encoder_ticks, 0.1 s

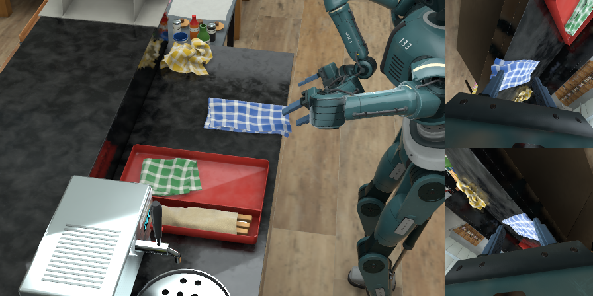R joints 112 -3 -138 137 38 -89 93, 370 -67 61, 80 -3 -59, -52 45 -72, 60. L joints 99 31 -121 139 27 -85 44, 405 93 87, 75 -8 -66, 65 25 72, 60. Torso joints 487. Base. Camera 398 1661 1359, 10 -73 -67, -99 -15 1
3322,2009,483,3609,2483,1036,3101,60,3178,2398,668,3634,2358,1086,2552,60,487,0,0,2048

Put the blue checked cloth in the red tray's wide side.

3283,1971,422,3603,2393,987,3092,60,3134,2366,600,3659,2211,1022,2580,60,487,0,0,2048
